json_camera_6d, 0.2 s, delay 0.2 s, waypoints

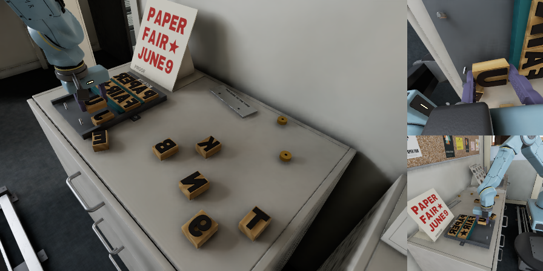R -311 -78 646, -3 74 67, 71 -46 53, 49. Base. Camera 434, 2 -74 -67
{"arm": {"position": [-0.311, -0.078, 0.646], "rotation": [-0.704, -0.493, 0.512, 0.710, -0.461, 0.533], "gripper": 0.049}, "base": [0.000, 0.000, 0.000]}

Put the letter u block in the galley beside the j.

{"arm": {"position": [-0.311, -0.063, 0.659], "rotation": [-0.704, -0.492, 0.512, 0.710, -0.460, 0.533], "gripper": 0.040}, "base": [0.000, 0.000, 0.000]}
